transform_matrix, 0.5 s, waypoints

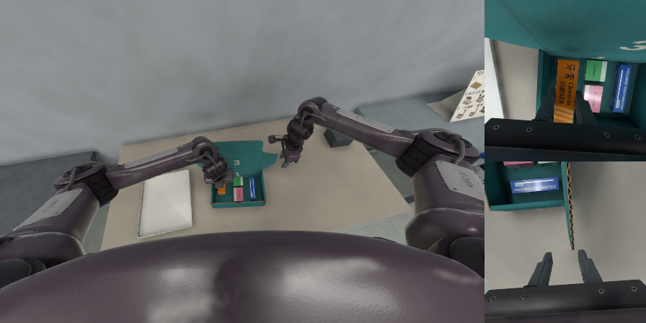R 499 -209 166, 0 7 -100, 100 0 0, 40. L 431 73 122, 21 0 -98, 0 -100 0, 29. Base. Camera 125 -4 790, 52 -3 -85, -5 -100 0
right matrix: -0.002 1.000 -0.002 0.499 0.997 0.002 0.072 -0.209 0.072 -0.002 -0.997 0.166; gripper: 0.040
left matrix: 0.978 -0.003 0.209 0.431 -0.004 -1.000 0.002 0.073 0.209 -0.003 -0.978 0.122; gripper: 0.029
base: 0.000 0.000 0.000

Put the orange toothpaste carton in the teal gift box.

right matrix: -0.002 1.000 -0.002 0.499 0.997 0.002 0.071 -0.210 0.071 -0.001 -0.997 0.165
left matrix: 0.978 -0.003 0.209 0.431 -0.003 -1.000 0.003 0.073 0.209 -0.004 -0.978 0.082; gripper: 0.027
